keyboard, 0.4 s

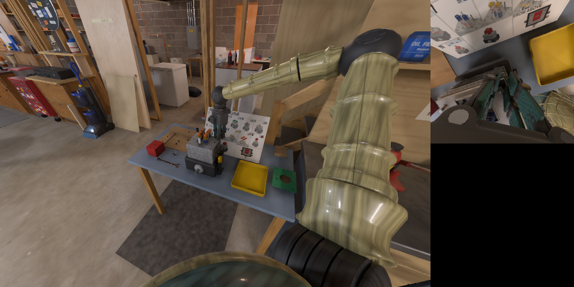R 24 469 674, 0 100 0, 52 0 -85, 16. Base. Head -32 38. Camera 684, 0 62 79, 100 0 0

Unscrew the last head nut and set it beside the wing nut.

> d2 r2 s10 e37 z11
